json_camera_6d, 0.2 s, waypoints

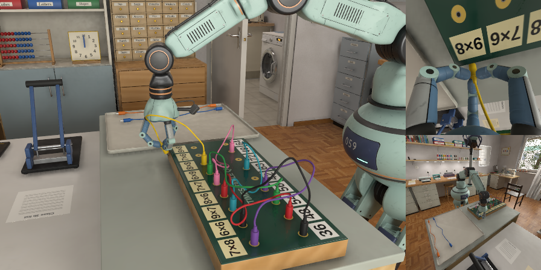R -113 36 966, -1 93 37, -50 32 -80, 11, tips 0 -14 130, 12 6 131, -11 5 131. Base. Camera 436, 0 -93 -37
{"arm": {"position": [-0.113, 0.036, 0.966], "rotation": [0.866, 0.193, -0.462, -0.500, 0.320, -0.804], "gripper": 0.011, "thumb": [0.000, -0.014, 0.130], "index": [0.012, 0.006, 0.131], "middle": [-0.011, 0.005, 0.131]}, "base": [0.000, 0.000, 0.000]}

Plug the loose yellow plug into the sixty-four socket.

{"arm": {"position": [-0.117, 0.035, 0.965], "rotation": [0.879, 0.185, -0.440, -0.478, 0.325, -0.816], "gripper": 0.000, "thumb": [0.000, -0.012, 0.129], "index": [0.006, 0.004, 0.127], "middle": [-0.005, 0.003, 0.127]}, "base": [0.000, 0.000, 0.000]}
